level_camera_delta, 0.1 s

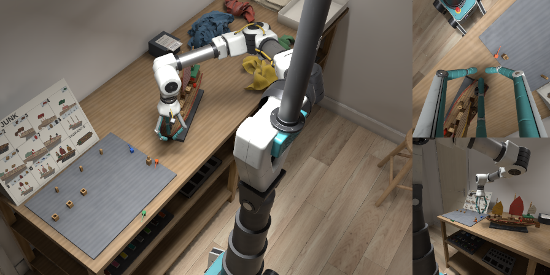R -80 1390 1197, 0 100 0, -96 0 29, 23, tips 0 -18 200, 15 9 199, -15 9 199. Base. Camera 1524, 3 76 65, 100 -5 0

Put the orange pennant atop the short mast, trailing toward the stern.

R457541469501484501499i500500500m501500500 B500500500
